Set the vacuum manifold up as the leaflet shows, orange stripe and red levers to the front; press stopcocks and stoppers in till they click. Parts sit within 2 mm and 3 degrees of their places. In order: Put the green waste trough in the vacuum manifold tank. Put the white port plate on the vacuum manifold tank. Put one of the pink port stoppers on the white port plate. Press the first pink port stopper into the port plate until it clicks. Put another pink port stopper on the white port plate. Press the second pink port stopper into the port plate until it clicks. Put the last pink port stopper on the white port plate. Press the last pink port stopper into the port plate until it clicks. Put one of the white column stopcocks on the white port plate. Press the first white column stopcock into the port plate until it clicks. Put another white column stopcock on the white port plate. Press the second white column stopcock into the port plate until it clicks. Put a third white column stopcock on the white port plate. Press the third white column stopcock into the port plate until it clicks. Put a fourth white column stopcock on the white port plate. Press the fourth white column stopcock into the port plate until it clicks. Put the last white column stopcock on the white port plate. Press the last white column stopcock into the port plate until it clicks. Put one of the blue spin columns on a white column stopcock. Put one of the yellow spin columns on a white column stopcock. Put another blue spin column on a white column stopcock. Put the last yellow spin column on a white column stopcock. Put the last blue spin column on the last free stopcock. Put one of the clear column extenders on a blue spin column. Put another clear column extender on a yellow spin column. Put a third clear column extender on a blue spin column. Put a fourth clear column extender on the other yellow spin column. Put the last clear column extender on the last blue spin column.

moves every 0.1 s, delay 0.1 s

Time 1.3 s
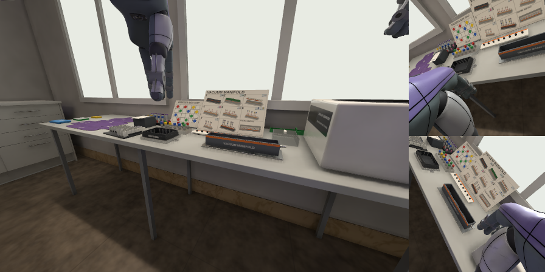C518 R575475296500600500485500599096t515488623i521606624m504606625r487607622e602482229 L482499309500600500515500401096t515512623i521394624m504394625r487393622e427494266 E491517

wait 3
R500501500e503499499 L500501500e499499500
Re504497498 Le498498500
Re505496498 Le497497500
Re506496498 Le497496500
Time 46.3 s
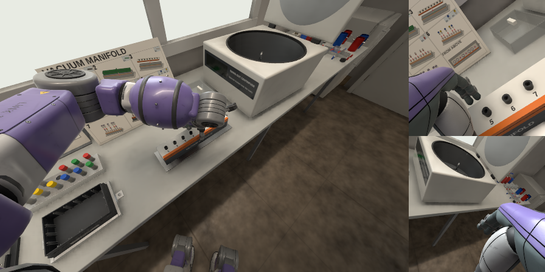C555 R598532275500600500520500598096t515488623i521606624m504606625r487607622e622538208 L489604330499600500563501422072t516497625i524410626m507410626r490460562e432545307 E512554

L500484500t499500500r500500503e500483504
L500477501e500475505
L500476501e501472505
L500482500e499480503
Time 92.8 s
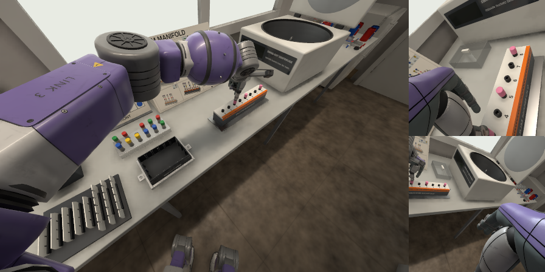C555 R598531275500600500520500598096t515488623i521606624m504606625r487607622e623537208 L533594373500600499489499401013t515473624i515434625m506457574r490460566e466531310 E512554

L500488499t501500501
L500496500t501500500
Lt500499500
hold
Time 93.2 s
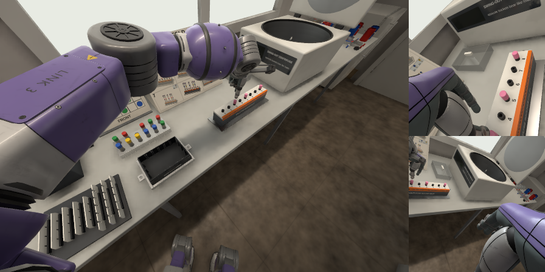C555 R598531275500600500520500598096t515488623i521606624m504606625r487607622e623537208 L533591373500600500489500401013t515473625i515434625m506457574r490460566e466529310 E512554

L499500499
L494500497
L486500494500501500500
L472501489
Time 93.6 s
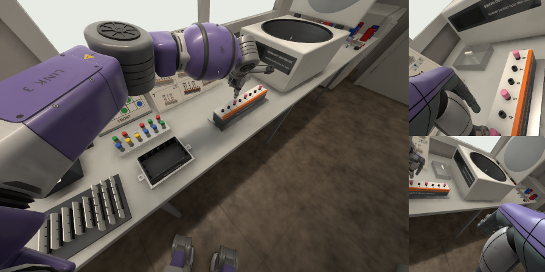C555 R598531275500600500520500598096t515488623i521606624m504606625r487607622e622537208 L530591371500600500489500401013t515473625i515434625m506457574r490460566e462528311 E512554

L459501484500502500500
L448501480500502500500e440491500
L441501477499502500500e435489494
L440501475499502500500
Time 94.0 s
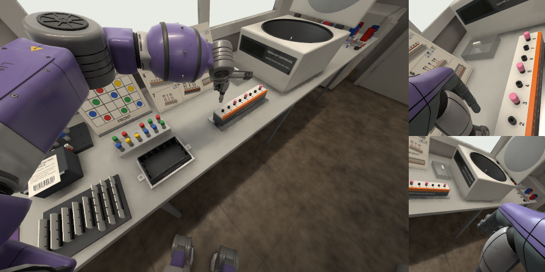C555 R598531275500600500520500598096t515488623i521606624m504606625r487607622e623537208 L510591363500600501486501401013t515473625i515434625m506457574r490460566e438525311 E512554

L438501475499503500500
L438502475499503500500
L437501475499503501500e439498471
L439501475e443495466
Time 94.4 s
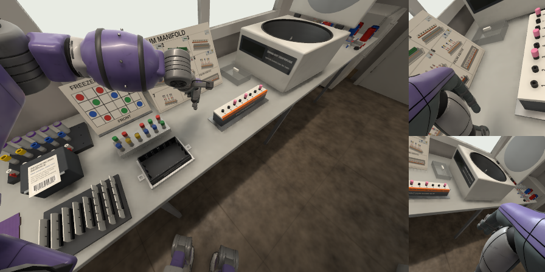C555 R598531275500600500520500598096t515488623i521606624m504606625r487607622e623537208 L484591352500600501482501402013t515473625i515434625m506457574r490460566e411524301 E512554

L440501475499502500500e446500460
L439501475499503500500e449502454
L438502475e453503449
L438501476500502500500e457504443
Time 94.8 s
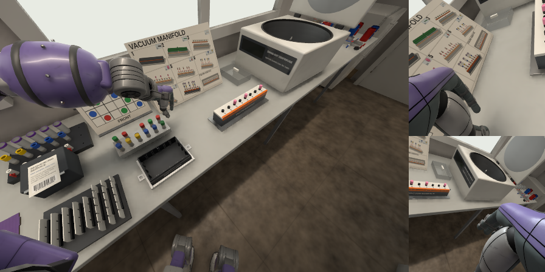C555 R598531275500600500520500598096t515488623i521606624m504606625r487607622e623537208 L459592342500600500479500402013t515473625i515434625m506457574r490460566e389525282 E512554

L438501475500503500500
L438501475500503500500
L438502475499502500500
L439502475499502500500
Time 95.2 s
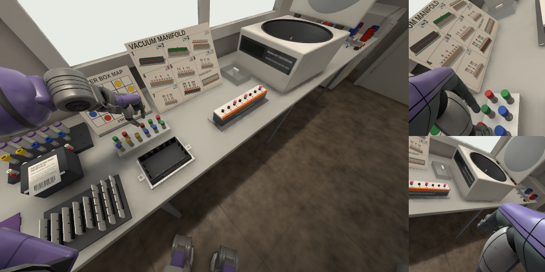C555 R598532275500600500520500598096t515488623i521606624m504606625r487607622e623537208 L433592331501600500475501403013t515473625i515434625m506457574r490460566e376528254 E512554

L438501475499503501500e489510436
L437501475500503501500
L438501475500503500500
L437502475e503504455
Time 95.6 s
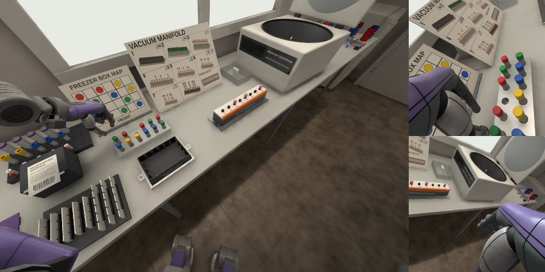C555 R598531275500600500520500598096t515488623i521606624m504606625r487607622e623537208 L407592320501600500472500404013t515473625i515434625m506457574r490460566e373530229 E512554

L438501475500503501500e504504461
L440501476500503501500e505504470
L438501475500503501500e506508474
L439501475500503500500e505510483
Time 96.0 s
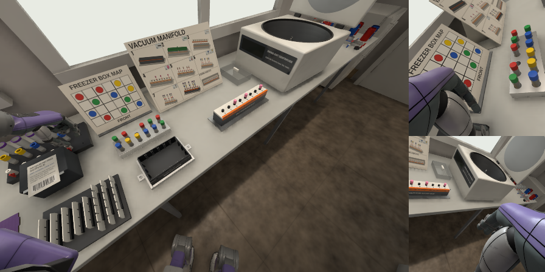C555 R598531275500600500520500598096t515488623i521606624m504606625r487607622e623537208 L381593310500600501469501405013t515473625i515434625m506457574r490460566e375533215 E512554

L438502474499503500500e504510489
L439502475499503501500e502507496
L440501476500503501500e500507503
L441501476500503501500e498507510
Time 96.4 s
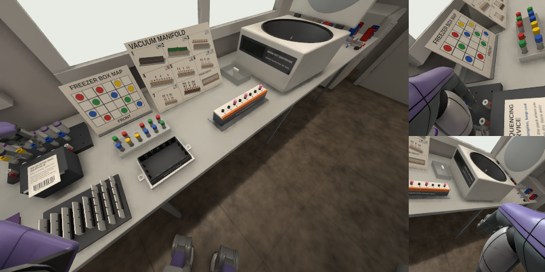C555 R598531275500600500520500598096t515488623i521606624m504606625r487607622e623537208 L355593299501600500465501406013t515473625i515434625m506457574r490460566e376537212 E512554

L443503477
L453507481499502501500
L469510488
L484508494
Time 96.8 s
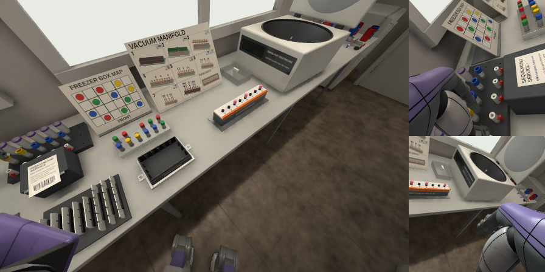C555 R598531275500600500520500598096t515488623i521606624m504606625r487607622e623537208 L336596291501600500462501408013t515473625i515434625m506457574r490460566e375539219 E512554

hold
hold
hold
L500509500
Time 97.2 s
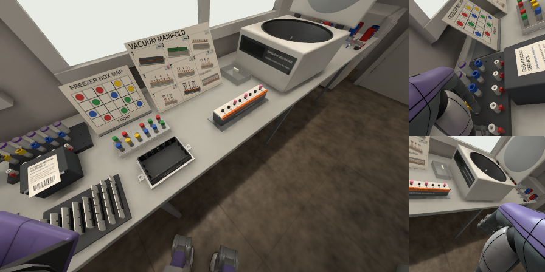C555 R598531275500600500520500598096t515488623i521606624m504606625r487607622e623537208 L335597291500600500462500408013t515473625i515434625m506457574r490460566e375539220 E512554

L499518500
L499522501
L500521501
L500518500
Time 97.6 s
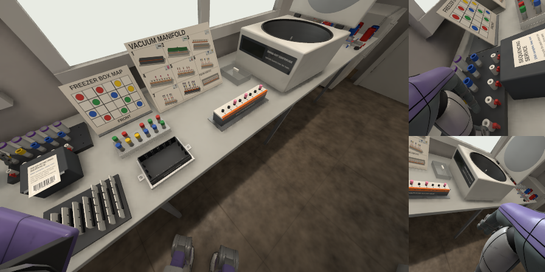C555 R598531275500600500520500598096t515488623i521606624m504606625r487607622e623537208 L335605291500600500462500408013t515473625i515434625m506457574r490460566e375542222 E512554

L500514500
L500508500
L500503500
hold
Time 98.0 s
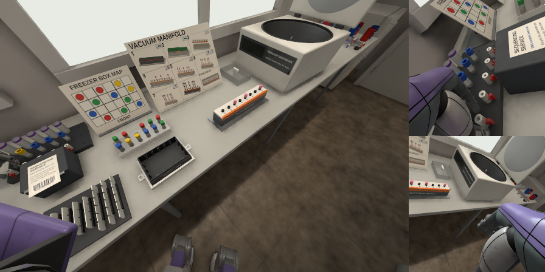C555 R598531275500600500520500598096t515488623i521606624m504606625r487607622e623537208 L334609291500600500462500408013t515473625i515434625m506457574r490460566e375543223 E512554

hold
Lt500494500i500505500
hold
Li500505500
Lt500495500i501505500
Lt500495500i501505500
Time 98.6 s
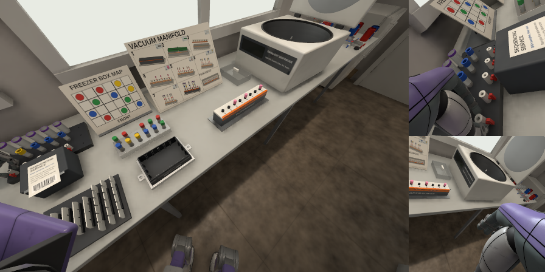C555 R598531275500600500520500598096t515488623i521606624m504606625r487607622e623537208 L334609291500600500462500408005t515467625i515439626m506457574r490460566e375543223 E512554

Lt500495500i501506500
Lt500497499i500503499
Lm500500498r500500498
L500493500m500500497
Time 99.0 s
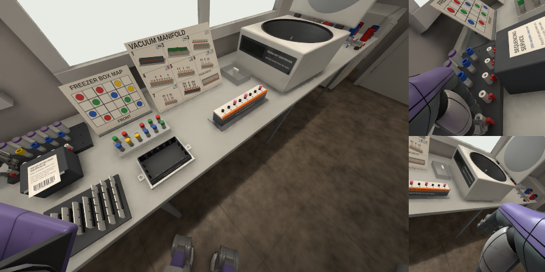C555 R598531275500600500520500598096t515488623i521606624m504606625r487607622e623537208 L334609291500600500462500408002t515466625i516441626m506457574r490460566e375543223 E512554

L500479500r500500497
L504463501
L511450504
L525452509
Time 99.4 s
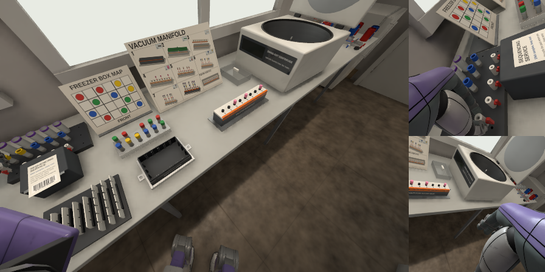C555 R598531275500600500520500598096t515488623i521606624m504606625r487607622e623537208 L336598291500600500462500407002t515466625i516441626m506456571r490460563e375538219 E512554

L543467516500499500500
L557484520e504496481
L563495522500499499500
L563501522
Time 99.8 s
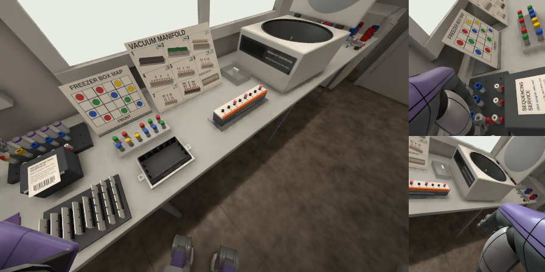C555 R598531275500600500520500598096t515488623i521606624m504606625r487607622e623537208 L354586298499600500463499407002t515466625i516441626m506457571r490460563e376534211 E512554

L564503522500499499500
L565503523e497493506
L563502522501499499500e496495513
L564502523501499499500e494495520
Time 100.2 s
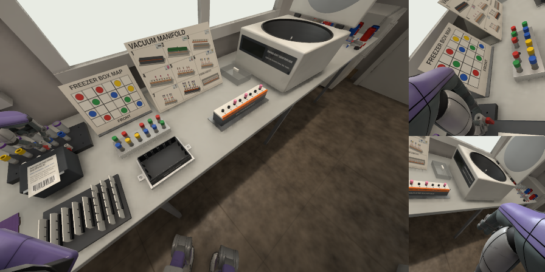C555 R598531275500600500520500598096t515488623i521606624m504606625r487607622e623536208 L381586307499600499464499407002t515466625i516441626m506457571r490460563e375531214 E512554

L563502522e494495527
L563502522500499499500e494495535
L564503522500498499500e495496544
L562502522e498497549
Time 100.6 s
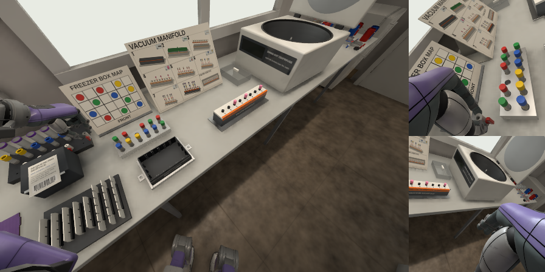C555 R598531275500600500520500598096t515488623i521606624m504606625r487607622e623537208 L408588317500600500465500406002t515466625i516441626m506457571r490460563e373529228 E512554

L563502522e503497555
L562501522500498500500e507497560
L563501523
L563502523
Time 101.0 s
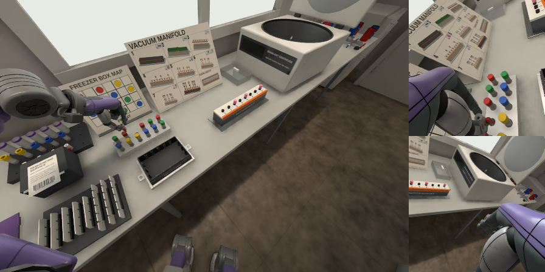C555 R598531275500600500520500598096t515488623i521606624m504606625r487607622e623537208 L434589326499600499467499405002t515466625i516441626m506457571r490460563e375527254 E512554

L562502522501499499500
L562502522501498499500e534496564
L563502522e541496562
L563502522500499500500e548496558
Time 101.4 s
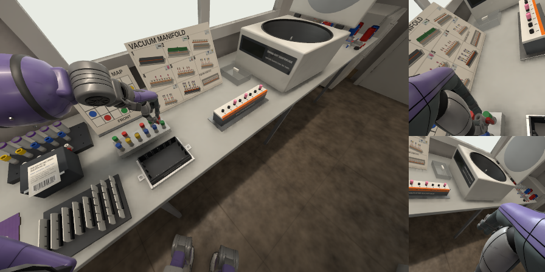C555 R598531275500600500520500598096t515488623i521606624m504606625r487607622e623537208 L461590336500600500469500405002t515466625i516441626m506457571r490460563e389526282 E512554

L563503522500499500500
L563502522
L564501522
L562502521500499500500e559502532
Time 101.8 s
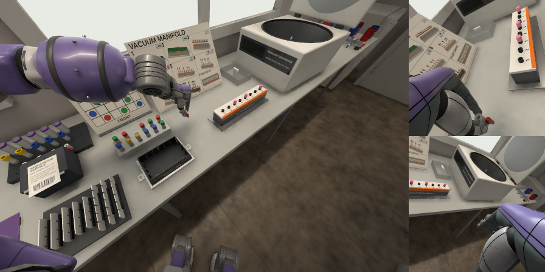C555 R598531275500600500520500598096t515488623i521606624m504606625r487607622e623537208 L487591345500600499470499405002t515466625i516441626m506457571r490460563e412527301 E512554

L563502522e562502527
L556502519501499500500e556503519
L543501515501499499500e542504511
L530500510e530503506
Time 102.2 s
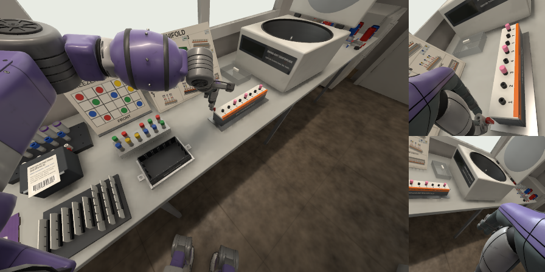C555 R598531275500600500520500598096t515488623i521606624m504606625r487607622e622537208 L512591354499600499472499404002t515466625i516441626m506457571r490460563e435528310 E512554

L518500507
L510500504
hold
hold
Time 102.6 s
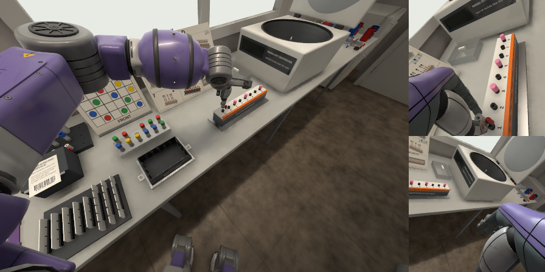C555 R598532275500600500520500598096t515488623i521606624m504606625r487607622e623537208 L519592357500600500472500404002t515466625i516441626m506457571r490460563e440529311 E512554

hold
L499503500501505499500
L498506500502510498500
L498509500501509498500
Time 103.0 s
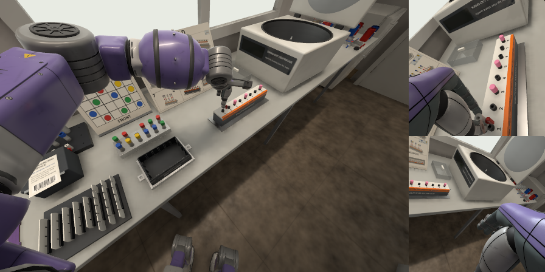C555 R598532275500600500520500598096t515488623i521606624m504606625r487607622e622537208 L519592357501600501468501405002t515466625i516441626m506457571r490460563e438530311 E512554

L499510500
L500506500500501500500
L500503500
hold
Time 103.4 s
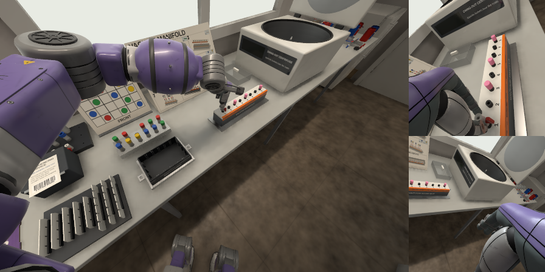C555 R598532275500600500520500598096t515488623i521606624m504606625r487607622e623537208 L518595357502600501462502408002t515466625i516441626m506457571r490460563e437531310 E512554

hold
Lm500500499
Lt500499500i500501500
Lt500501500i500499500m500500501
